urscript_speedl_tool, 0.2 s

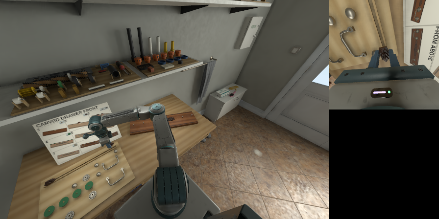R -388 695 410, 0 100 -1, -45 1 89, 26. Base. Camera 766, 0 67 75, 100 0 0

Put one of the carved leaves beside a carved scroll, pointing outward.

speedl(in_tool([-0.122, 0.032, -0.053, -0.01, 0.01, 1.11]), a=5)
rq_move(223)
set_base([0.000, 0.000, 0.00])
